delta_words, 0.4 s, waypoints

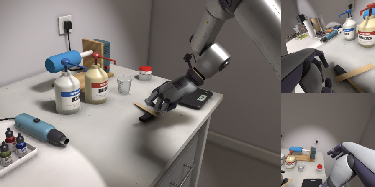R 331 106 970, -52 86 -1, -54 -32 78, 106, tips 16 -12 136, 28 115 137, 6 116 138, -18 116 134. L 94 443 808, -23 94 24, 82 5 57, 11, tips 17 -28 113, 25 -75 114, 5 -36 98, -11 -31 88. Camera 493, 3 43 90, 100 -6 0

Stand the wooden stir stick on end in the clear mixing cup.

R right 0 L left 15 down 35 away 22 tipaway 0 open 1t500500500i500500500m500499500r500500500
